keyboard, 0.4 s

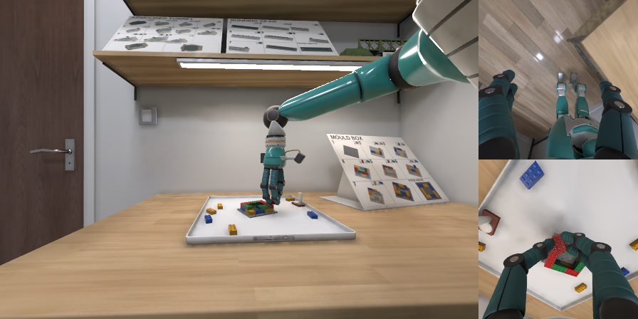R 106 112 468, 0 100 -1, -59 -1 -81, 13, tips 0 -14 146, 12 12 147, -12 20 146. L -377 -58 59, 0 100 0, 70 0 72, 126, tips 0 75 145, 12 -74 147, -12 -74 147. Base. Head -46 0. Camera 161, 0 0 100, 100 0 0

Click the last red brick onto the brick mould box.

R> a40 s9 q31 x13
